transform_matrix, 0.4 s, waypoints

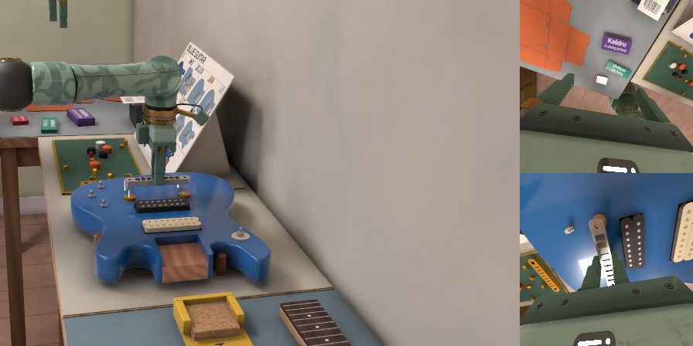R 492 -506 100, -1 2 -100, -17 -99 -2, 20. L 490 319 293, 0 0 -100, 0 -100 0, 110. Base. Camera -8 -1820 627, 46 82 -34, 88 -47 7
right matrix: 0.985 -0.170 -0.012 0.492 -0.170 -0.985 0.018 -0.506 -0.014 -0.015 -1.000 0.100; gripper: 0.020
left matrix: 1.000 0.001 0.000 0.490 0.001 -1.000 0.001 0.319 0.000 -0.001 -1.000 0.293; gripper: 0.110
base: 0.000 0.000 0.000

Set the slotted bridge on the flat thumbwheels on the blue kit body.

right matrix: 0.985 -0.171 -0.011 0.492 -0.170 -0.985 0.013 -0.507 -0.013 -0.011 -1.000 0.095; gripper: 0.014
left matrix: 1.000 0.001 -0.001 0.489 0.001 -1.000 0.000 0.320 -0.001 0.000 -1.000 0.292
